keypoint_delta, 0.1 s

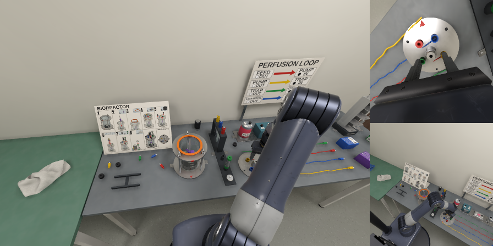R 401 696 443, 0 100 0, -98 0 22, 55. Base. Head -7 44. Camera 763, 0 69 72, 100 0 0

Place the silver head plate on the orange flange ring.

R500500501499500499499500498 B500500500
